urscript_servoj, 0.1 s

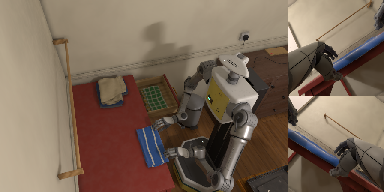R joints -5 34 -53 100 -96 -48 120, 470 -125 806, 81 11 -57, 57 8 82, 61, tips 12 12 134, 25 89 135, 6 90 136, -12 90 131. L joints 33 40 -106 100 -67 -91 126, 471 108 806, 81 -12 -57, -57 9 -82, 61, tips 12 -12 134, 25 -89 135, 6 -90 135, -12 -90 131. Torso joints 766. Base. Camera 876 829 2328, -20 -65 -74, -96 29 0
servoj([-0.0865, 0.5894, -0.9223, 1.7374, -1.6746, -0.8419, 2.0942]) # right
rq_move(105) # right
set_thumb([0.012, 0.012, 0.134]) # right
set_index([0.025, 0.089, 0.135]) # right
set_middle([0.006, 0.090, 0.136]) # right
set_ring([-0.012, 0.090, 0.131]) # right
servoj([0.5794, 0.7023, -1.8490, 1.7518, -1.1700, -1.5874, 2.1910]) # left
rq_move(105) # left
set_thumb([0.012, -0.012, 0.134]) # left
set_index([0.025, -0.089, 0.135]) # left
set_middle([0.006, -0.090, 0.135]) # left
set_ring([-0.012, -0.090, 0.131]) # left
set_torso([0.766])
set_base([0.000, 0.000, 0.0000])

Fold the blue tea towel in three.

servoj([-0.0806, 0.5908, -0.9177, 1.7345, -1.6667, -0.8356, 2.0944]) # right
rq_move(108) # right
set_thumb([0.012, 0.014, 0.134]) # right
set_middle([0.006, 0.089, 0.136]) # right
set_ring([-0.012, 0.087, 0.131]) # right
servoj([0.5838, 0.7043, -1.8447, 1.7492, -1.1636, -1.5794, 2.1941]) # left
rq_move(107) # left
set_thumb([0.012, -0.013, 0.134]) # left
set_index([0.025, -0.088, 0.135]) # left
set_ring([-0.012, -0.087, 0.131]) # left
